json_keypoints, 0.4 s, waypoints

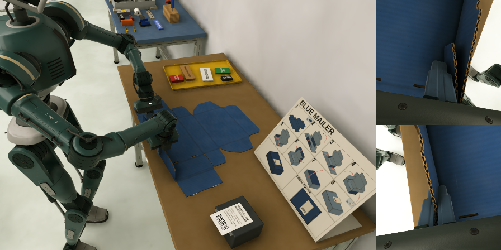R 484 -93 886, -13 23 -97, 86 51 0, 3. L 428 51 890, 20 -35 -91, -87 -50 1, 0. Base. Camera 601 -931 1763, -1 75 -66, 100 6 4
{"right": {"points": [499.0, -120.2, 1001.9, 473.8, -98.7, 886.0, 493.4, -87.2, 886.1]}, "left": {"points": [404.4, 93.1, 999.3, 419.4, 45.7, 889.6, 436.7, 55.7, 889.5]}, "base": [0.0, 0.0, 0.000]}

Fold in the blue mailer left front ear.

{"right": {"points": [498.5, -119.5, 1000.4, 474.5, -97.5, 884.5, 491.8, -87.4, 884.5]}, "left": {"points": [397.3, 84.6, 1002.2, 412.0, 36.7, 892.6, 430.3, 47.2, 892.5]}, "base": [0.0, 0.1, 0.000]}
